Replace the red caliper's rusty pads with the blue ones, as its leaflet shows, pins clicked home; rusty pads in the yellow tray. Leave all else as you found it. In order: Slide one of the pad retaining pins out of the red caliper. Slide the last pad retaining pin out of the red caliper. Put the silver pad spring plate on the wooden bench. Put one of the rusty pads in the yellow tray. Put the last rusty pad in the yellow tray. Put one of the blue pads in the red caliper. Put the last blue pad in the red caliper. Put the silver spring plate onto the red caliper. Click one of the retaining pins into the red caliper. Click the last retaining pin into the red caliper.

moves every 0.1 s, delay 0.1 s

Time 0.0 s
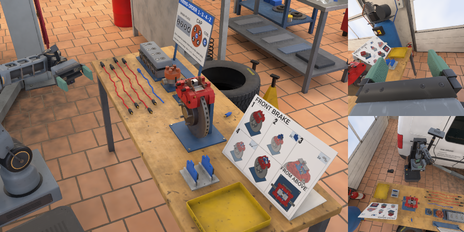C536 R414658521567507426426506433094e328656493

hold
R500497500
R500491500e500491500
R500484500e500482500
R500478500e500478500
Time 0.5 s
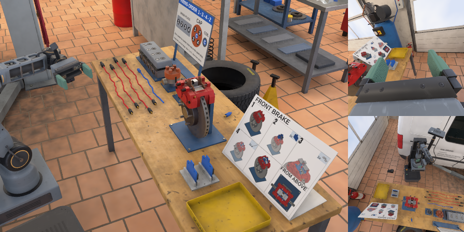C536 R414655521567507426426506433094e328655493

R500474500e500479500
R500475500e500480500
R500479500e500480500
R500481500e500480500
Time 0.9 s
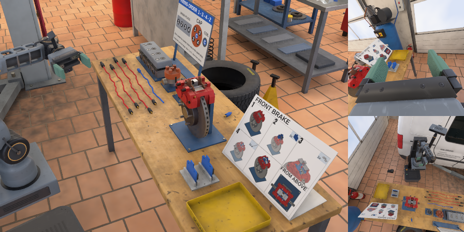C536 R414644521567507426426506433094e328645493

R500481500e500480500
R500485500e500480500
R500492500e500486500
hold
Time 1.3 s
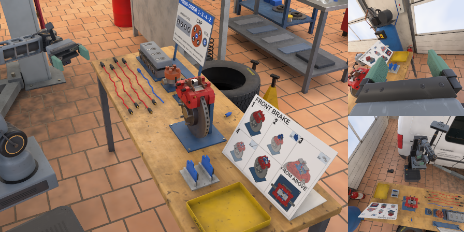C536 R414637521567507426426506433094e328636493

hold
hold
hold
hold
B501500497
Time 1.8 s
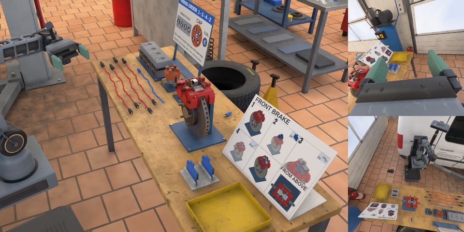C536 R414637521567507426426506433094e328635493

B502500492
B503500483
B505500475
R501500499 B506500467
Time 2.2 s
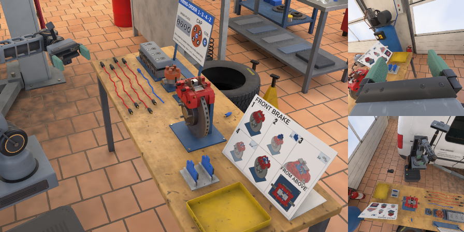C536 R415637520565507425424506435094e328635493

B508500461
B510500454
B511499448
B512499443
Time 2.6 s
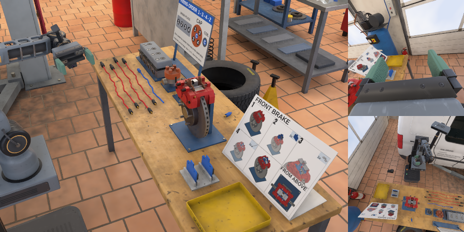C536 R420637511556507417417506444094e331635495

B513499439
B513499434
R500500499 B514499429
B516499425
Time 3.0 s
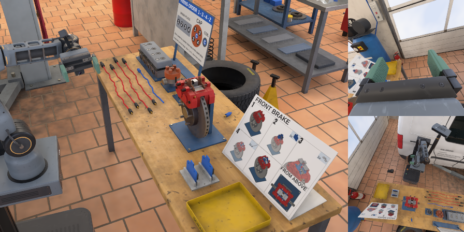C536 R426637496539507408408506461094e335635497

B517499423
B517499420
B516499418
B517498418
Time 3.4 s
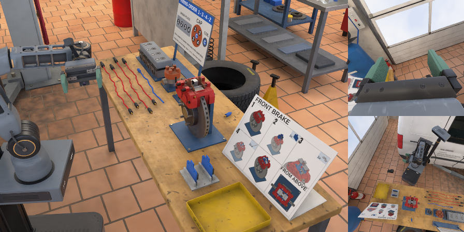C536 R429637475516507402401506484094e340635498

B517498419
B517498421
B516498421
B516499424
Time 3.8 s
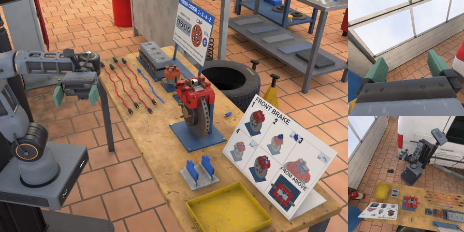C536 R426637454491507401401506509094e347635498

B515499427
B515499430
B514499435
B512499440
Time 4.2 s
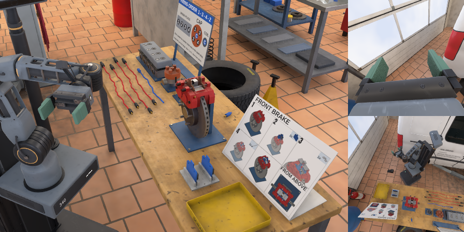C536 R420637435469507405405506532094e352635497

B511499446
B510499450
R501500500 B509499458
B507499465
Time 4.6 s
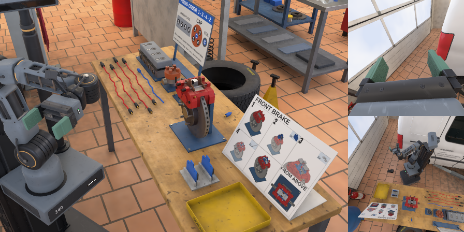C536 R412637422453507412412506548094e356635495

B506499472
B504499479
R501500500 B503499486
hold
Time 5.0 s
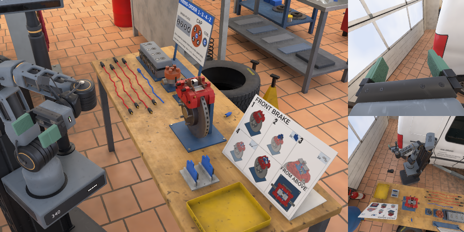C536 R407637416445507417417506556094e358635494

B502499504
B506499516
B512500530
B517500543
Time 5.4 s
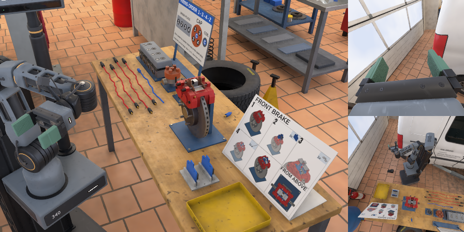C536 R409637416445507417417506555094e359635493

R501500501 B522501555
B526501565
B529502573
B530502578
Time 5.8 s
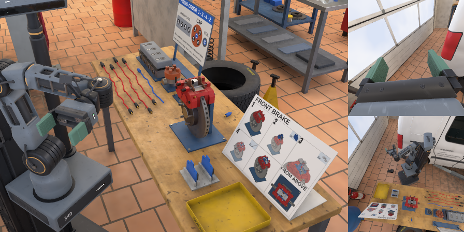C536 R427637418458507409410506542094e367635486

R501500500 B532502580
B533503581
B531503579
B529502572
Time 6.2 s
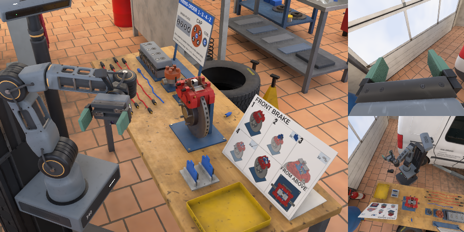C536 R455637426480507402402506521094e381635479

B526502563
B523502556
B518502544
B513501531
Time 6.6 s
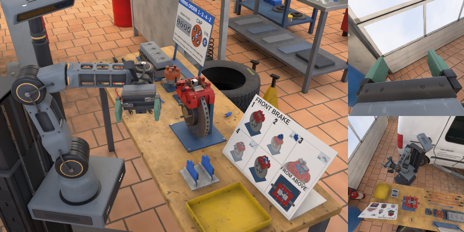C536 R476637438499507400400506501094e393635475

R499500499 B508501516
hold
R499500499
hold
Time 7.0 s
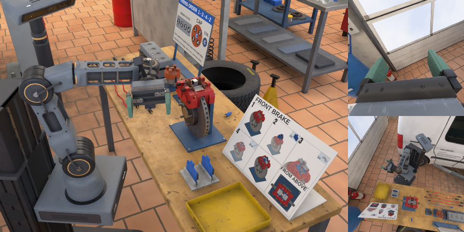C536 R482637443505507400400506495094e397635475

hold
hold
hold
R502504512502494500460 B500500500
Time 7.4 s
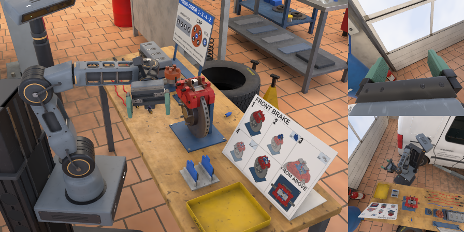C536 R482637442505507400400506495094e397635475

R504509526503488501460
R505513538504483502460
R507516545506479502460
R507517549506477503460
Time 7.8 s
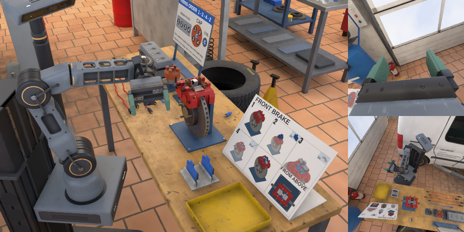C536 R484641453521511403402505479084e394636471

R507518550506476503460
R507518551506476504467
R507518552505476505500
R506518551505476505500
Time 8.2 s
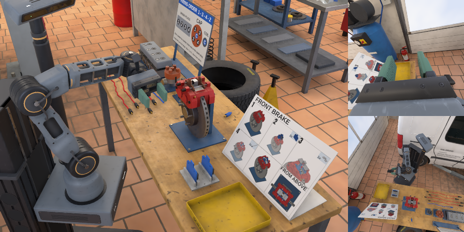C536 R487648475553521418416504447048e395637463

R506518552505476505500
R506518552504476505500
R506519553503476506500
R505519554503476506500
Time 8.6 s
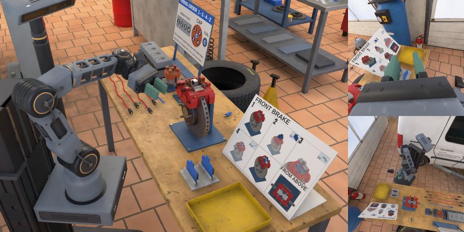C536 R491656498577530443439503420033e400637460

R504518554503476507500
R504517553502476507500
R504518554501475507500
R503518554501475507500
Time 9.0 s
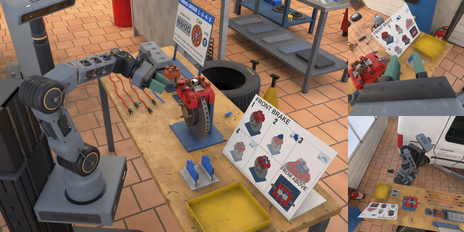C536 R493664521588540474471502404033e405635463

R502518553501476506500
R502518553500476506500
R502518553499476507500
R502516549498477506500
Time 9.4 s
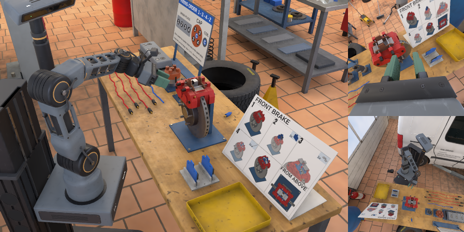C536 R495672545587548507507501400033e409634470

R501514543499480505500
R500510531499485503500
R500505518500491502500
R500502508500495501500
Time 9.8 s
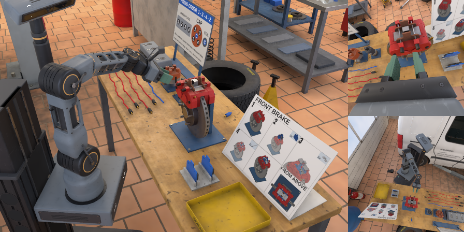C536 R496678563578555529535500406033e414633478

R501501503
hold
hold
hold
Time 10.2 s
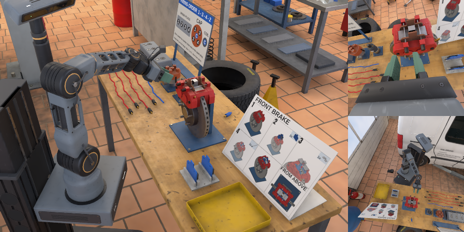C536 R496679565577556532539500408033e415633479

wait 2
R507507503
R514513507
R517516509
R517516509501500500500
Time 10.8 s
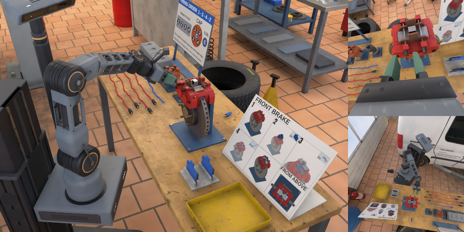C536 R501683567577556532539500408033e417633482

R515515507
R512512506
R507506503
hold
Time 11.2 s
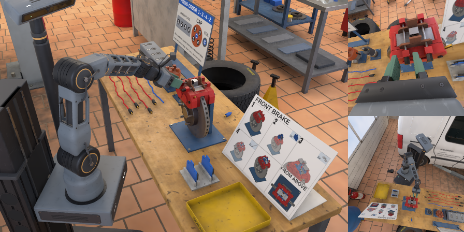C536 R507689570576556533539501408033e421634489

hold
R499500500500500500468
hold
hold
hold
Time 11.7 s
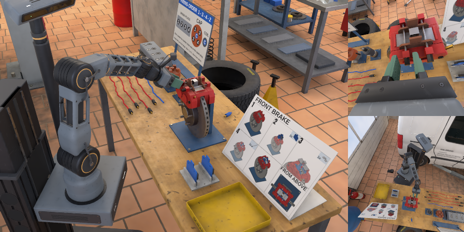C536 R507689570576556533539501408027e422634489

hold
hold
hold
hold
R495499498
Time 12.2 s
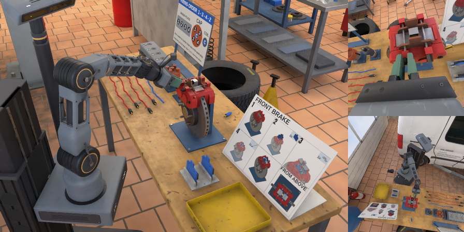C536 R507689570577556532539501408011e422634489

R490499496
R483499492
R477499490
R472499487
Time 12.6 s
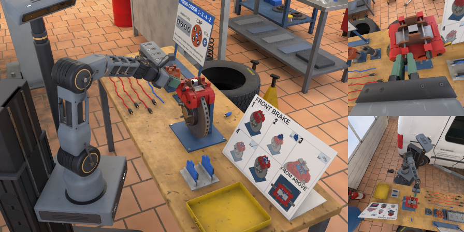C536 R504689569577555533539501408011e420634487

R468499485
R467499485
R469500486
R476501489500499500500
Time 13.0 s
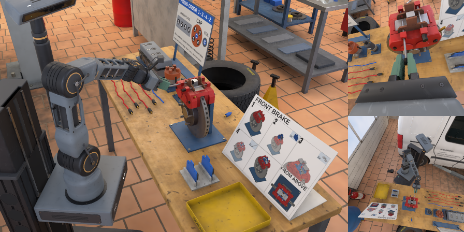C536 R493689564577555533539501408011e414633479

R488502495501499498500
R495504498502500497500
R497503499502500497517
R499502499
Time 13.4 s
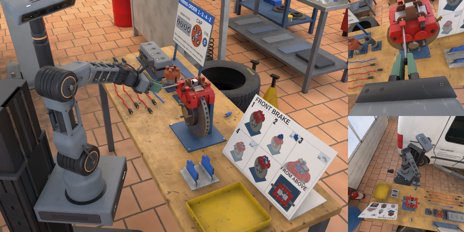C536 R486690561578552534539501408011e412633474

R500501500500500499500
R500500500
hold
hold
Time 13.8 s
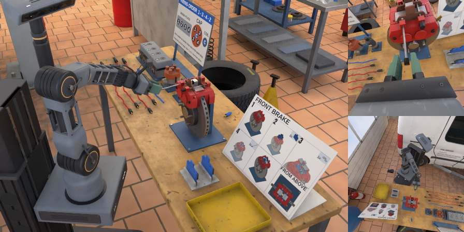C536 R485690561579551534539501408028e412633474

hold
hold
R506491503
R514482505
R521476503499500501500
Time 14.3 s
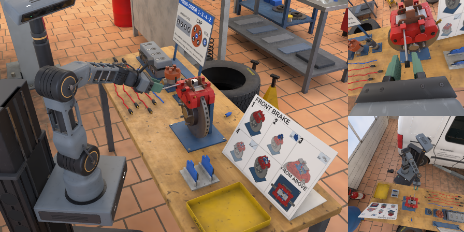C536 R487687562579551534539501408028e412633474

R527475499
R534483494499500502500
R538496490499500503500
R536510491499500503500
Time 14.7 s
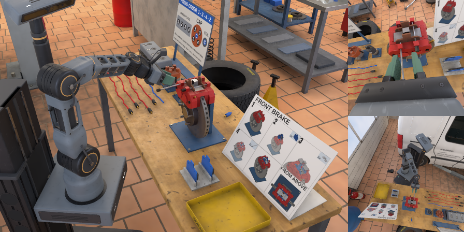C536 R501679560578553533539501408028e413633477

R528522494
R518523498500500501500
R510518501
R504509501
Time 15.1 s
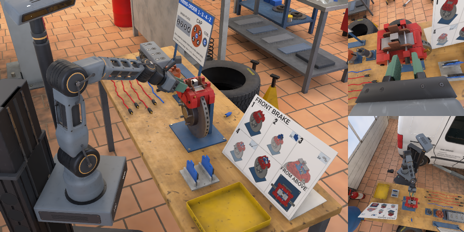C536 R511687558576556533539501408028e418633483

hold
R499500500
R499500500500500500472
hold
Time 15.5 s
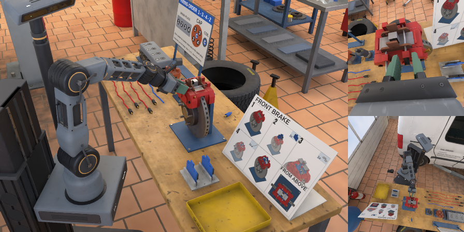C536 R512689558576556533539501408028e419633484

hold
hold
hold
hold
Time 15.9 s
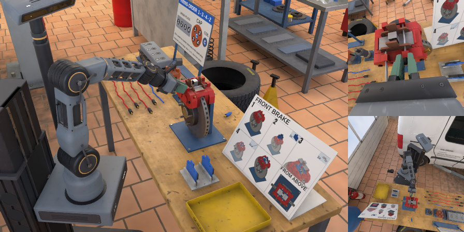C536 R512689558576556533539501408012e419633484

hold
hold
R495500499
R490500496
R482500492
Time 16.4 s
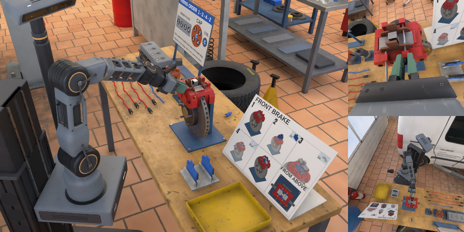C536 R512689558576555533539501408011e419633483

R477499490
R472499487
R468500485
R467500485
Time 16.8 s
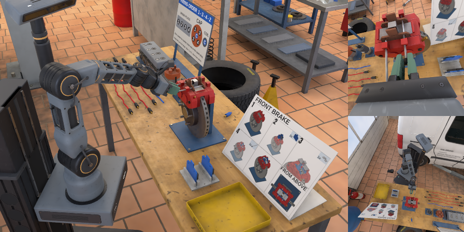C536 R503689554577555533539501408011e414633478

R469500486499500500500
R476501489500500499500
R488503495501499498500
R496504498501500497500
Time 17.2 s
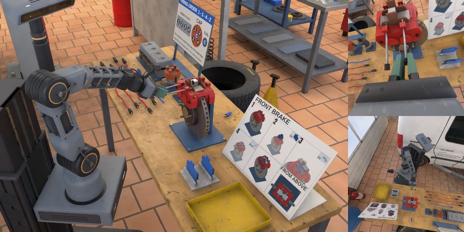C536 R491689550577554533539501408011e407634468

R498503499501500497517
R499502499501500498500
hold
hold
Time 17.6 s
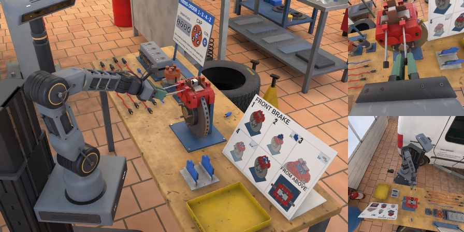C536 R490690549579551534539501408012e407634467

hold
hold
hold
hold
R506491503
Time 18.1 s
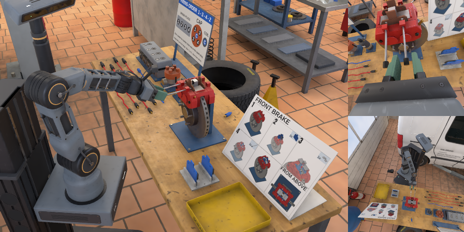C536 R490690549579551534539501408028e407634467

R514481507500500500514
R523477511499500502500
R530477515499500503500
R535480520498500505500
